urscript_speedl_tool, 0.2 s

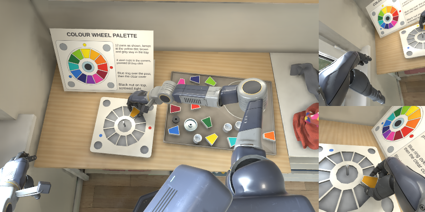R -111 1056 450, -21 94 -28, -81 0 59, 17, tips 15 25 124, 15 69 126, 6 46 63, -10 43 56, -22 42 51. L -377 795 130, 0 100 0, 33 0 -94, 96, tips 15 12 123, 21 -106 124, 4 -106 125, -13 -107 122, -28 -104 102. Base. Camera 1847, 0 91 41, 100 0 0

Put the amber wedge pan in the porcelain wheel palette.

speedl(in_tool([0.003, 0.000, -0.006, 0.00, 0.00, 0.00]), a=5) # right
rq_move(200) # right
set_thumb([0.005, -0.018, 0.001]) # right
set_index([-0.002, 0.019, -0.002]) # right
set_middle([0.000, 0.000, 0.000]) # right
set_ring([0.000, 0.000, 0.000]) # right
set_little([0.000, 0.000, 0.000]) # right
speedl(in_tool([0.000, 0.000, 0.000, 0.00, 0.00, 0.00]), a=5) # left
rq_move(0) # left
set_thumb([0.000, 0.000, 0.000]) # left
set_index([0.000, 0.000, 0.000]) # left
set_middle([0.000, 0.000, 0.000]) # left
set_ring([0.000, 0.000, 0.000]) # left
set_little([0.000, 0.000, 0.000]) # left
set_base([0.000, 0.000, 0.00])
